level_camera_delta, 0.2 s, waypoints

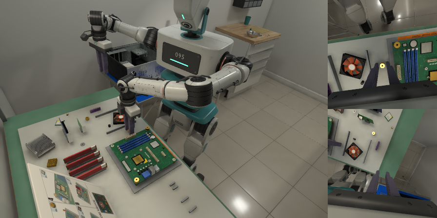R -285 504 928, 0 100 -1, -76 0 65, 23. L -119 671 660, 0 100 0, 60 0 -80, 28. Base. Camera 703, 4 63 78, 100 -7 0

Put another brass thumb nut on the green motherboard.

R500500500500499499500 L500499500500501499472 B500500500
